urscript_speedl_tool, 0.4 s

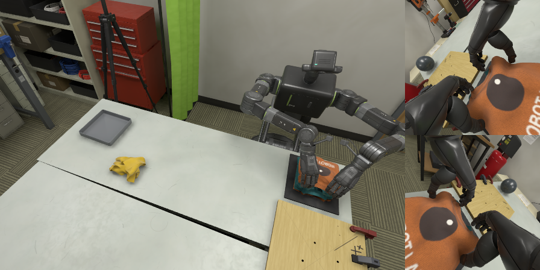R 510 925 606, 2 100 6, 14 6 -99, 71, tips 15 4 125, 21 90 125, 4 90 126, -13 90 121, -28 91 109. L 625 926 561, 2 100 6, 79 -6 61, 70, tips 15 -4 124, 21 -90 126, 4 -89 125, -13 -90 122, -27 -92 108. Base. Camera 1026, 2 73 68, 100 -2 0

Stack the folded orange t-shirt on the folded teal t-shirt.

speedl(in_tool([-0.006, 0.009, -0.002, 0.00, 0.00, 0.00]), a=5) # right
rq_move(66) # right
set_thumb([0.000, 0.000, 0.000]) # right
set_index([0.000, 0.000, 0.000]) # right
set_middle([0.000, 0.000, 0.000]) # right
set_ring([0.000, 0.000, 0.000]) # right
set_little([0.000, 0.000, 0.000]) # right
speedl(in_tool([-0.005, -0.010, 0.000, 0.00, 0.00, 0.00]), a=5) # left
rq_move(68) # left
set_thumb([0.000, 0.000, 0.000]) # left
set_index([0.000, 0.000, 0.000]) # left
set_middle([0.000, 0.000, 0.000]) # left
set_ring([0.000, 0.000, 0.000]) # left
set_little([0.000, 0.000, 0.000]) # left
set_base([0.000, 0.000, 0.000])
